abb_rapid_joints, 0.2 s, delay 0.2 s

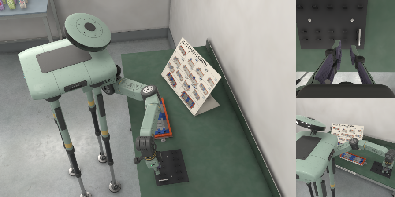R joints 64 112 93 61 82 103 74, 217 -637 948, 23 -6 -97, -30 -95 -1, 20. Torso joints 573. Base. Camera -173 -1364 2349, 29 62 -73, 90 -43 -1
MoveAbsJ [63.8,112.0,92.9,61.2,82.4,102.6,73.8], vmax, fine, tool0;
g_MoveTo 19.8;
Set_torso [573.0];
Set_base [0.0,0.0,0.0];

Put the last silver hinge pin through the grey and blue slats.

MoveAbsJ [71.0,108.9,96.9,51.9,86.6,100.4,77.0], vmax, fine, tool0;
